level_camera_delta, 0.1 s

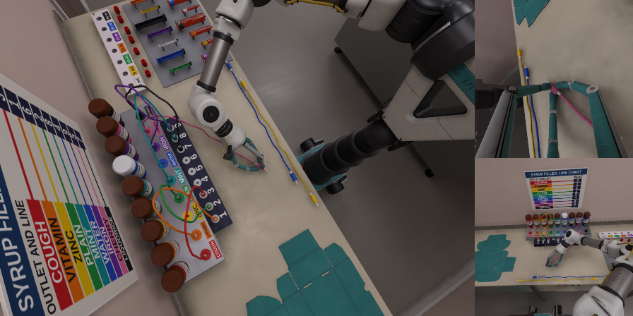R 130 771 184, 61 70 -37, -60 72 36, 12, tips 0 -13 199, 12 4 199, -11 4 199. Base. Camera 784, 6 96 26, 100 -7 0

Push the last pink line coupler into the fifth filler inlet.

R500500500500500500488t500515495i484494493m519491492 B500500500
